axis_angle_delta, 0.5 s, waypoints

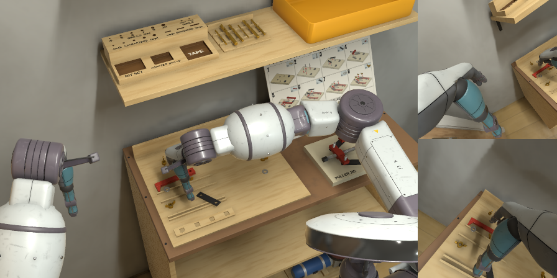R 744 180 70, -8 0 -100, 100 4 -8, 84, tips 21 -14 152, 21 127 153, 9 54 93. L 643 495 317, 0 0 -100, -100 0 0, 119, tips 22 14 152, 30 -130 154, 6 -130 154. Base. Camera -136 444 1195, 64 -26 -72, -40 -92 -2

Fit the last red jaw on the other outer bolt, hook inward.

right position: 4.4 -1.0 -1.1; rotation: -0.12 -0.99 0.00 3.1; gripper: 6.8; thumb: 0.0 1.2 0.1; index: 0.0 -1.3 0.1; middle: 0.0 0.0 0.0
left position: 0.0 0.0 0.0
base: 0.0 0.0 0.0
